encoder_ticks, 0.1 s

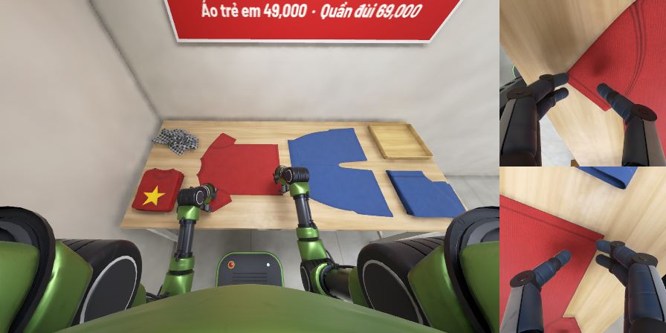R joints -5 -5 108 14 -66 158, 494 -158 855, 0 0 -100, -90 -44 0, 33, tips 0 -25 144, 12 26 146, -12 26 146. L joints -1 -19 121 14 -65 158, 401 192 852, 0 0 -100, 93 -36 0, 39, tips 0 29 146, 12 -27 146, -12 -27 146. Torso joints 668. Base. Head 0 57. Camera 102 0 1660, 54 0 -84, 0 -100 0
1987,1997,3281,2209,1295,3846,33,0,-25,144,12,26,146,-12,26,146,2040,1830,3425,2213,1313,3840,39,0,29,146,12,-27,146,-12,-27,146,668,0,0,2048,2048,2700

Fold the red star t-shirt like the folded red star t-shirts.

1986,1997,3265,2207,1312,3848,40,0,-29,145,12,28,147,-12,28,147,2031,1830,3409,2211,1333,3845,39,0,29,146,12,-28,147,-12,-28,147,668,0,0,2048,2048,2700
